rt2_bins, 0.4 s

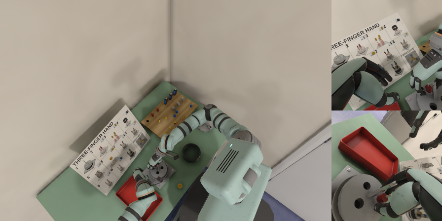R 406 -34 882, 1 -2 -100, 39 92 -2, 24, tips 13 21 104, 20 57 105, 6 58 105. L 407 57 982, 2 -41 -91, -99 12 -8, 24, tips 13 -21 104, 18 -58 105, 4 -58 105. Base. Camera 130 259 2086, 30 -44 -85, -84 -54 -1

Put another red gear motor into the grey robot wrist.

0 128 127 150 128 128 128 181 128 128 128 128 128 128 128 128 128 128 128 128 128 128 128 179 128 128 128 128 128 128 128 128 128 128 128 128
